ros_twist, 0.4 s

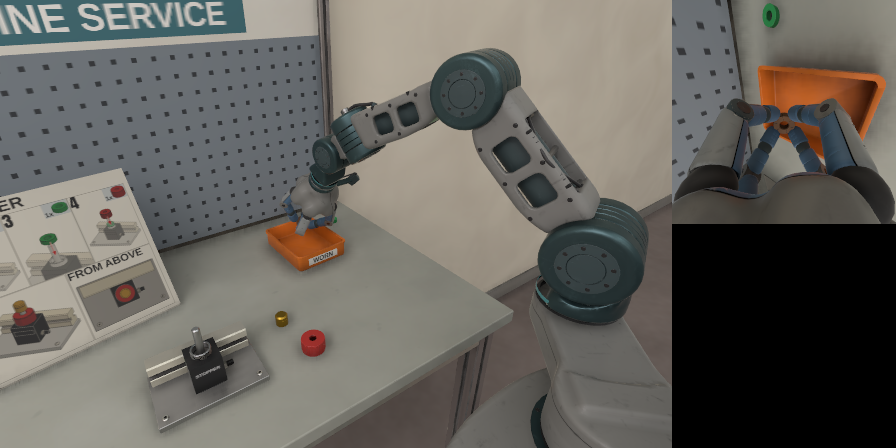R 750 21 82, 59 2 -80, -59 69 -42, 23, tips 0 -20 157, 21 0 157, 0 22 157, -22 0 156. Base. Camera -12 397 515, 75 -46 -47, -54 -84 -4

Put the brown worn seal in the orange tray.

twist: {linear: {x: -0.002, y: 0.001, z: -0.023}, angular: {x: 0.00, y: 0.00, z: 0.00}}
gripper: {position: 0.008}
thumb: {thumb_x: 0.000, thumb_y: 0.000, thumb_z: 0.000}
index: {index_x: 0.000, index_y: 0.000, index_z: 0.000}
middle: {middle_x: 0.000, middle_y: 0.000, middle_z: 0.000}
ring: {ring_x: -0.003, ring_y: 0.000, ring_z: -0.001}
cmd_vel: {linear: {x: 0.000, y: 0.000}, angular: {z: 0.000}}
